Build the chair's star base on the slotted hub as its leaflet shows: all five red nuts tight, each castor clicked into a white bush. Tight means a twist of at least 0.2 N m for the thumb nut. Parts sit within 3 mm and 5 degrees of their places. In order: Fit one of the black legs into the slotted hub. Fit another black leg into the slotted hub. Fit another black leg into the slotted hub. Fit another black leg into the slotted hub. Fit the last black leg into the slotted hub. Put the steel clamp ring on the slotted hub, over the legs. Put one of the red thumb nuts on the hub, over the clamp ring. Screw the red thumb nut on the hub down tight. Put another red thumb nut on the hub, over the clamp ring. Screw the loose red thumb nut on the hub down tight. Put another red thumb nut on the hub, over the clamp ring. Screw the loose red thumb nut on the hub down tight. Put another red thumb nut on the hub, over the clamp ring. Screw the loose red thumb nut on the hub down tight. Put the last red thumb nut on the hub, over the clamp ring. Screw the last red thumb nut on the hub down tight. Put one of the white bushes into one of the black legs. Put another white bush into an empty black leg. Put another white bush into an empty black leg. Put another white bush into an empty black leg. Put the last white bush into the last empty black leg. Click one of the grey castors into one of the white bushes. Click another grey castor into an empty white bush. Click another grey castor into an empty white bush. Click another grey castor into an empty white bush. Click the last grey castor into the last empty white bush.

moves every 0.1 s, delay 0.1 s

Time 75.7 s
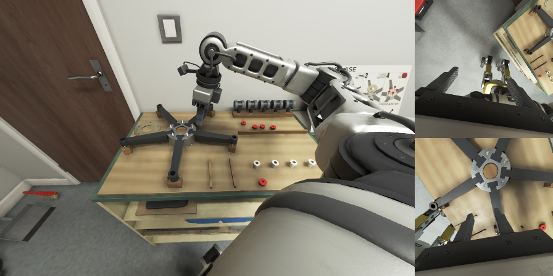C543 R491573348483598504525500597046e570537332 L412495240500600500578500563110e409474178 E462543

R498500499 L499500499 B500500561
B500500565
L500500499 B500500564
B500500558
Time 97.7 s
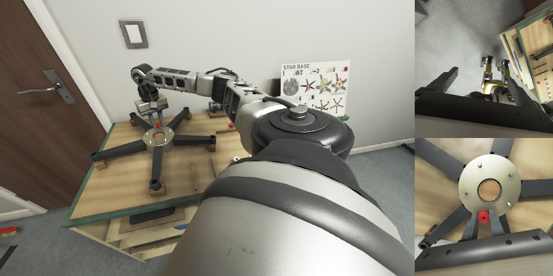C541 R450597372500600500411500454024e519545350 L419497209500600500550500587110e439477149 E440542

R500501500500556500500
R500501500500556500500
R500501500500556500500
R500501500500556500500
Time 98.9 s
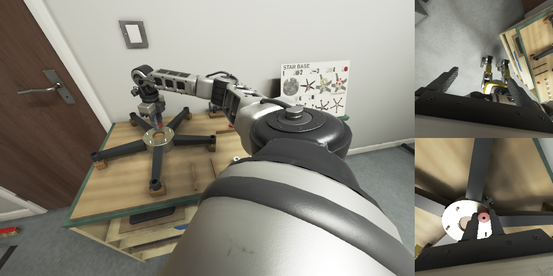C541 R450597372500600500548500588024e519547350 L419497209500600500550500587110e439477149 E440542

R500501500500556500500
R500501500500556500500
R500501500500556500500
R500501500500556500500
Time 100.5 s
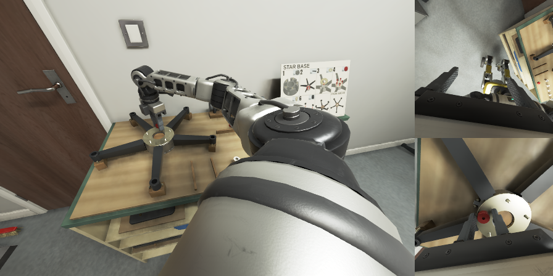C541 R450598372500600500579500439035e518549349 L419497209500600500550500587110e439477149 E440542

R501500500500441500500
R500500500500441500500
R500500500500441500500
R500499500500441500500
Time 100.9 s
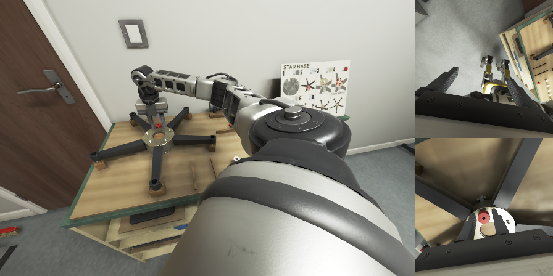C541 R450598372500600500597500524035e518548350 L419497209500600500550500587110e439477149 E440542

R500500500500441500500
R500500500500441500500
R500500500500441500500
R500500500500441500500
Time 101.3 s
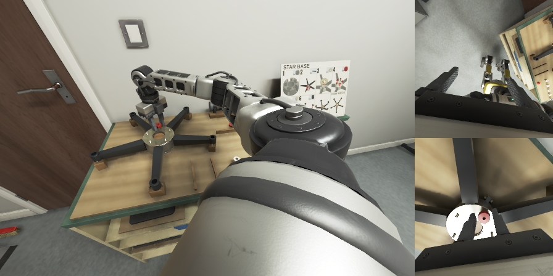C541 R450598372500600500532500595035e519546350 L419497209500600500550500587110e439477149 E440542

R500500500500441500500
R500500500500441500500
R500500500500440500500
R500500500500440500500
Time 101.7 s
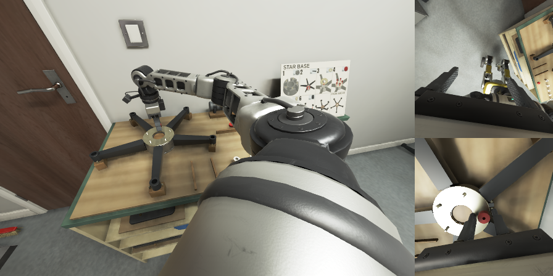C541 R450598372500600500455500590035e519546350 L419497209500600500550500587110e439477149 E440542

R500500500500441500500
R500500500500441500500
R500500500500441499500
R500500500500441499500
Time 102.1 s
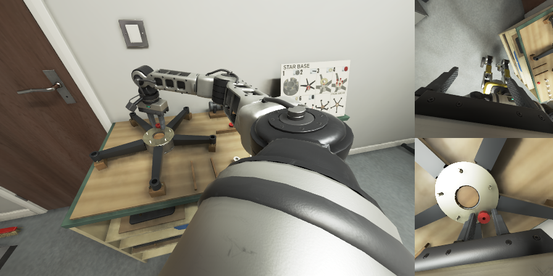C541 R450598372500600500400500509035e519545350 L419497209500600500550500587110e439477149 E440542

R499500500500441500500
R500500500500441500500
R500500500500445500500
R500500500500466500500
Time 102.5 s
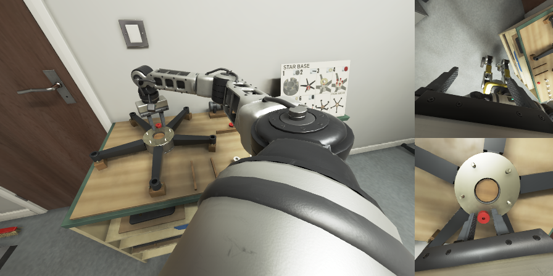C541 R450598372500600500423500437035e519544350 L419497209500600500550500587110e439477149 E440542

R500500500500488500500
hold
hold
R500500500500525500465
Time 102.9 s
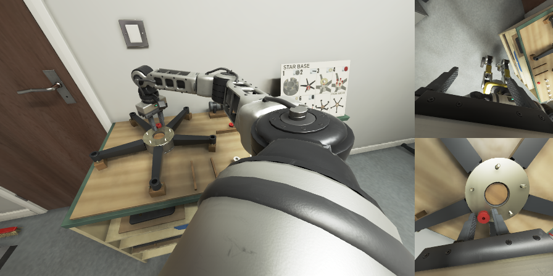C541 R450598372500600500446500416035e519544350 L419497209500600500550500587110e439477149 E440542

R500500500500550500500
R500500500500558500500
R500500500500559500500
R500500500500559500500
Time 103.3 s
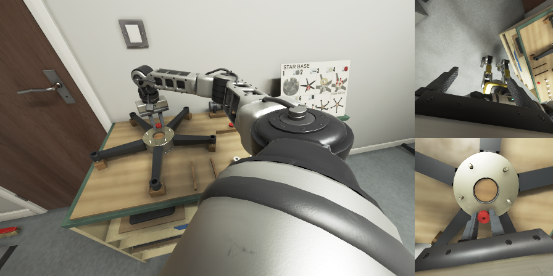C541 R450597372500600500408500460025e519545350 L419497209500600500550500587110e439477149 E440542

R500500500499559500500
R500500500500559500500
R500500500500559500500
R500500500500559500500
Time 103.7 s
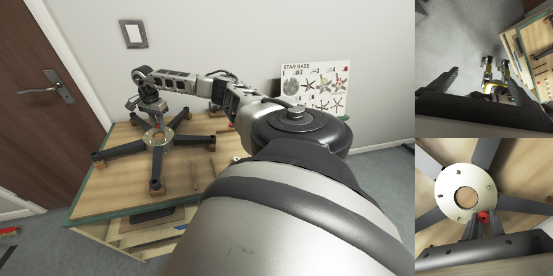C541 R450598372500600500417500556025e519546350 L419497209500600500550500587110e439477149 E440542

R500500500500559500500e501499500
R500500500500560500500
R500500500500560500500
R500500500500559500500
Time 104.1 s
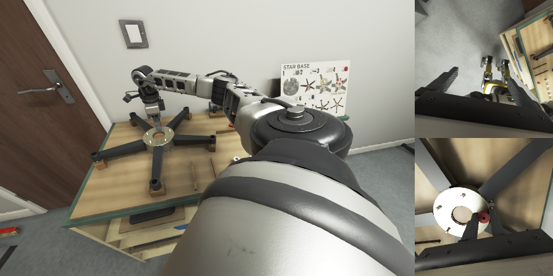C541 R450598372500600500493500600025e519546350 L419497209500600500550500587110e439477149 E440542

R499500500500559500500
R499500500500559500500
R500500500500559500500
R500500500500559500500
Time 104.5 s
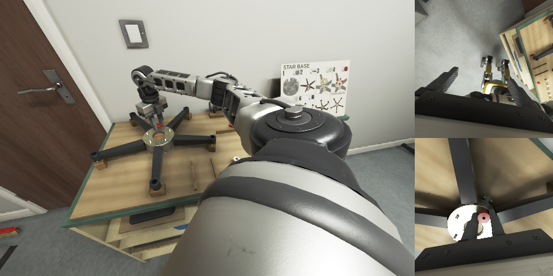C541 R450598372500600500565500576025e518547350 L419497209500600500550500587110e439477149 E440542

R500500500500559500500
R500500500500559500500
R500500500500560500500
R500500500500560500500
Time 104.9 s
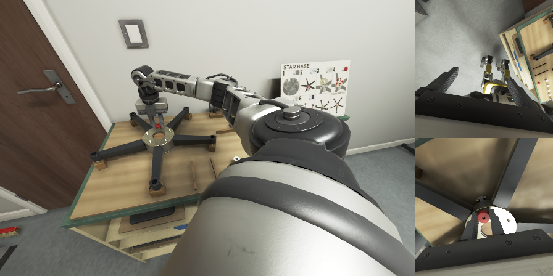C541 R450598372500600500600500497025e518549349 L419497209500600500550500587110e439477149 E440542

R500500500500559500500
R500500500500559500500
R500500500500555500500
R500500500500534500500
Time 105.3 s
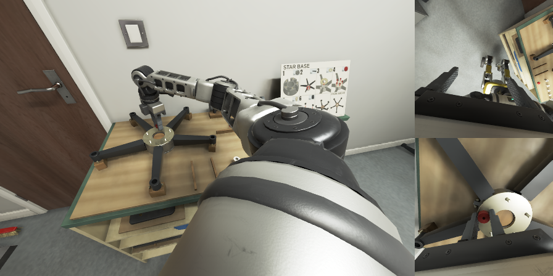C541 R450598372500600500551500414025e518550349 L419497209500600500550500587110e439477149 E440542

R500500500500508500510
R500500500500477500500
R500500500500453500500
R500499500500443500500
